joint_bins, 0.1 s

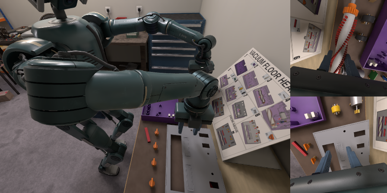R joints 112 36 -126 83 -69 70 128, 532 -238 92, 0 0 -100, 100 -1 0, 42. L joints 98 5 -116 44 -66 79 123, 613 83 83, 0 0 -100, -100 3 0, 35. Torso joints 355. Base. Camera 430 -528 507, -13 74 -66, 99 14 -4

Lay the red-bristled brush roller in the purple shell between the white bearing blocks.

128 128 128 128 128 128 128 98 130 131 129 138 126 127 117 72 128 128 128 128
